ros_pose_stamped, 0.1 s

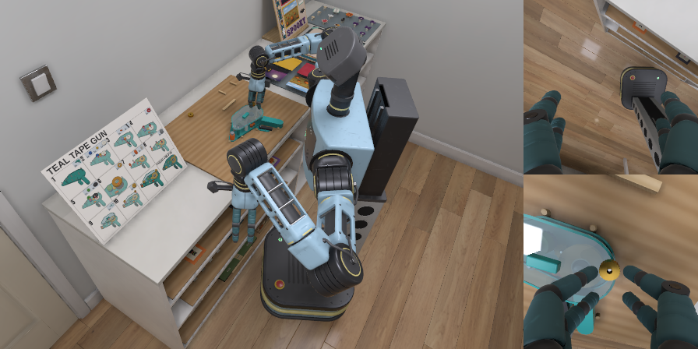R 304 -417 73, 0 0 -100, -18 -98 0, 28, tips 18 -22 131, 19 22 131, -19 22 131, -19 -23 131. L 302 330 275, 0 0 -100, 0 -100 0, 112, tips 19 66 131, 19 -66 131, -19 -66 131, -19 66 131. Base. Camera 278 882 1064, -1 -66 -75, -100 -5 6
right_pose: {position: {x: 0.3043, y: -0.4172, z: 0.0728}, orientation: {x: -0.996, y: 0.092, z: 0.001, w: 0.000}}
right_gripper: {position: 0.0283}
right_thumb: {thumb_x: 0.0180, thumb_y: -0.0223, thumb_z: 0.1314}
right_index: {index_x: 0.0186, index_y: 0.0222, index_z: 0.1308}
right_middle: {middle_x: -0.0186, middle_y: 0.0224, middle_z: 0.1310}
right_ring: {ring_x: -0.0186, ring_y: -0.0226, ring_z: 0.1311}
left_pose: {position: {x: 0.3024, y: 0.3296, z: 0.2745}, orientation: {x: -1.000, y: 0.000, z: 0.001, w: 0.000}}
left_gripper: {position: 0.1117}
left_thumb: {thumb_x: 0.0186, thumb_y: 0.0661, thumb_z: 0.1310}
left_index: {index_x: 0.0186, index_y: -0.0661, index_z: 0.1311}
left_middle: {middle_x: -0.0186, middle_y: -0.0661, middle_z: 0.1311}
left_ring: {ring_x: -0.0186, ring_y: 0.0661, ring_z: 0.1310}
base: {forward: 0.0000, left: 0.0000, turn_left: 0.000}

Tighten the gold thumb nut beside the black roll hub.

right_pose: {position: {x: 0.3062, y: -0.4283, z: 0.0722}, orientation: {x: -0.975, y: -0.220, z: 0.001, w: 0.000}}
right_thumb: {thumb_x: 0.0181, thumb_y: -0.0223, thumb_z: 0.1314}
right_index: {index_x: 0.0186, index_y: 0.0215, index_z: 0.1307}
right_middle: {middle_x: -0.0186, middle_y: 0.0221, middle_z: 0.1307}
right_ring: {ring_x: -0.0186, ring_y: -0.0223, ring_z: 0.1308}
left_pose: {position: {x: 0.3023, y: 0.3295, z: 0.2743}, orientation: {x: -1.000, y: 0.000, z: 0.000, w: 0.000}}
base: {forward: 0.0000, left: 0.0001, turn_left: 0.000}
